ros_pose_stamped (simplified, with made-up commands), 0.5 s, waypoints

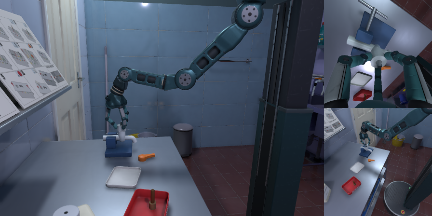R 602 -71 123, -17 0 -99, -99 -3 17, 34, tips 0 -24 151, 22 13 152, -23 13 152. Base. Camera 437 945 458, -3 -97 -24, -100 2 1
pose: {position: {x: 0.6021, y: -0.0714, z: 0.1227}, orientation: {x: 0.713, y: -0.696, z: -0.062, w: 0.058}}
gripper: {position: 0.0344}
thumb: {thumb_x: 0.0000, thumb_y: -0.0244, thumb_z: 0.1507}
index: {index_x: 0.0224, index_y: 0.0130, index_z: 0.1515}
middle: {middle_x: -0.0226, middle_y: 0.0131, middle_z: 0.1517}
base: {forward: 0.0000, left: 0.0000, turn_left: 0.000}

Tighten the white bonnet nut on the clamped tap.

pose: {position: {x: 0.6016, y: -0.0712, z: 0.1265}, orientation: {x: 0.842, y: -0.532, z: -0.044, w: 0.073}}
gripper: {position: 0.0464}
thumb: {thumb_x: 0.0000, thumb_y: -0.0322, thumb_z: 0.1519}
index: {index_x: 0.0292, index_y: 0.0170, index_z: 0.1517}
middle: {middle_x: -0.0294, middle_y: 0.0171, middle_z: 0.1520}
